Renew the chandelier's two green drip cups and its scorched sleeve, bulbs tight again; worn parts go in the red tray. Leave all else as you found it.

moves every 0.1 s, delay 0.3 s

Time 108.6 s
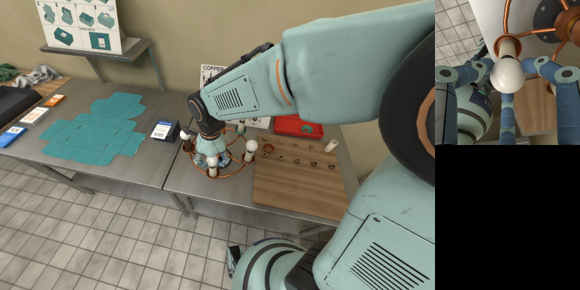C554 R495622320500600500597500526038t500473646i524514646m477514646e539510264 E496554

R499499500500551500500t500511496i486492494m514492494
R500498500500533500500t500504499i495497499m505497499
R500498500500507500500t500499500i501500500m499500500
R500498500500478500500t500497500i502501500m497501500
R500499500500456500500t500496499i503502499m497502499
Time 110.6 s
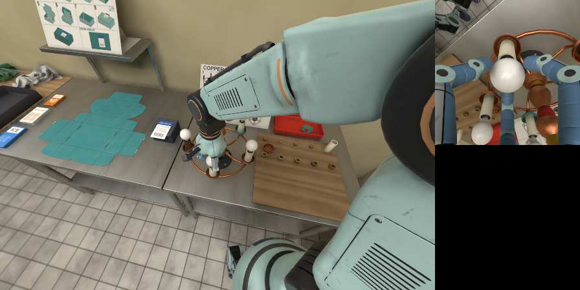C554 R495621320500600500473500596043t500471647i526515647m474515646e539510263 E496554

Rt500511495i486491493m514492494
R500500500500503499500t500516493i481488490m520489491
R500500500500517499500t500515494i482489491
R500499500500533500500
R500499500500541500500m517489492
R500499500500542500500
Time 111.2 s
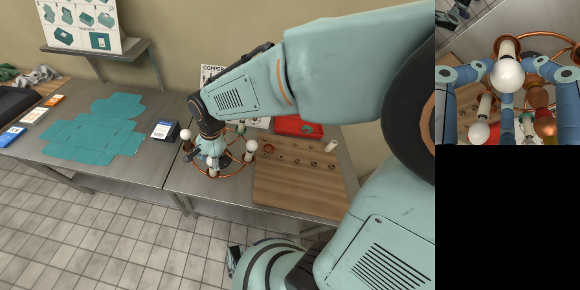C554 R495622320501600500478500597039t500473646i524513646m476514646e539510263 E496554

R500499500501541500500
R500499500501542500500
R500499500500542500500
R501499500500541500500
R500499499501536500500
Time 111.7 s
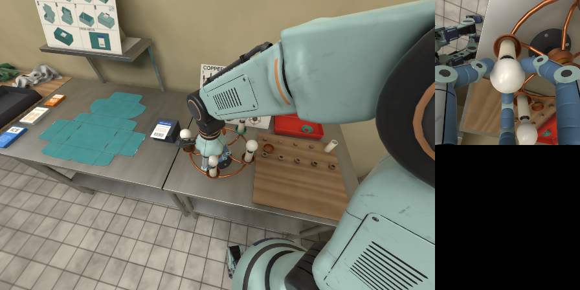C554 R495622320500600500550500586039t500473646i524513646m476514646e539510263 E496554

R500499499501530500500i481491492
R500499499500522500500
R500499500500517500500
R500499500500514500500
R500499500500514500500
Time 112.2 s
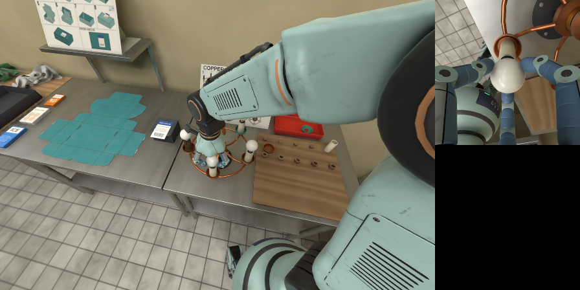C554 R495622320500600500594500534039t500473646i524513646m476515646e539510263 E496554

R500499500500513500500t500514495i480492491m516487492
R500499500501513500500
R500499499501510500500
R500499499500507500500
R500499500500505500500i479493491m515486492
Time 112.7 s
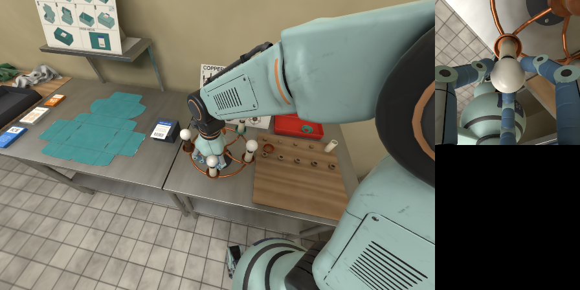C554 R495622320500600500600500510039t500473646i525512646m477515646e539510263 E496554

R500499500500505500500
R500499500500505500500
R500499500500506500500
R500499500500505500500i478494491m514485492
R500499500500505500500
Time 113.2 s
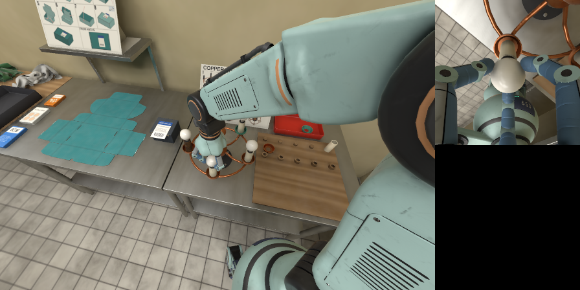C554 R495622320500600500600500500039t500473646i525512646m477515646e539510263 E496554

R500500500500499500500
Ri477496491m513483492
hold
hold
hold
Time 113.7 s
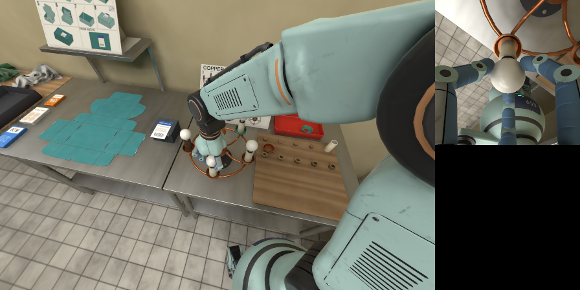C554 R495622320500600500600500498038t500473646i525512646m477515646e539510264 E496554

Rt500508497i487496495m509491496
R500500499500500500500t500501500i497500500m502498500
Rt500498500i501501500m499501500
R500498500t500496500i503502500m497502500
R500487500t500494500i505504500m494502500
R500473501500501500500t500494500i505505499m493502500
R503462504500505500500i503504500m496501500
R506457509500510500500t500497500i503503500m497501500
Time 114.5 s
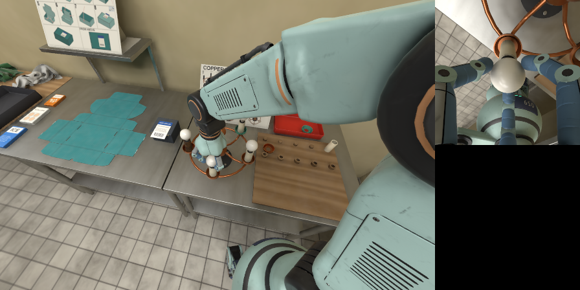C554 R495621320500600500600500498045t500470646i527513647m475517646e540509262 E496554

R512460520500517500500t500498500
R519467531500522500500i501501500
R523476539500523499500
R525483542500524499500
R526488543500524499500
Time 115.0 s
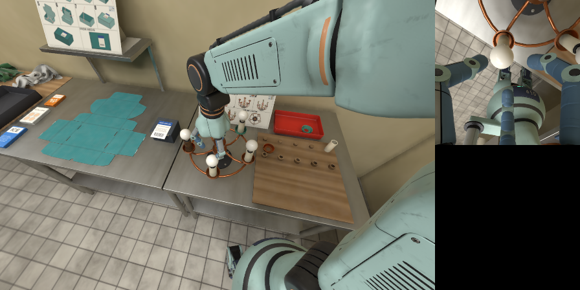C554 R499601326499600500598501479057t500464646i532518646m469519646e544508259 E496554

R527492544500523499500
R528497545500523499500
R527501545501522500500
R527506545501522500500
R526512543501521499500
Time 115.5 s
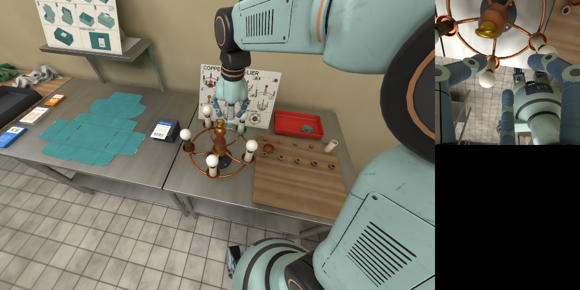C554 R513593349500600499580500440057t500463646i532518646m468519646e543512272 E496554

R524521539501520499500
R521527534501518499500
R514528523501514499500
R506525511501509500500
R502515503
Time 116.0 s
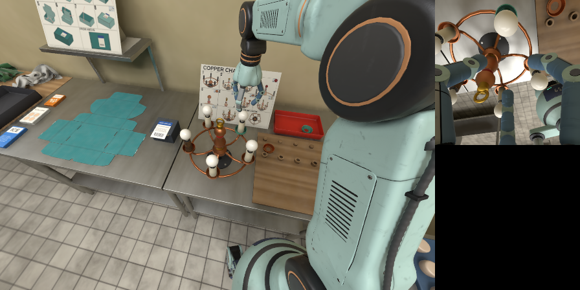C554 R527599371500600499550500413057t500463646i532518646m468519646e544522290 E496554

R500505500501501500500
hold
hold
hold
R499509502
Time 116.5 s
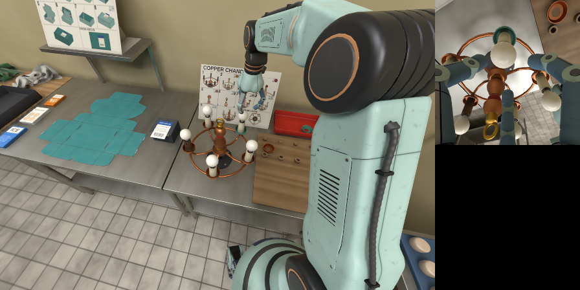C554 R530608376500600500539500408057t500463646i532518646m468519646e544524293 E496554

R497518503
R497523503
R498523503t500504500i496498500m503498500
R499520502
R500517500t500504500i496498500m503498500
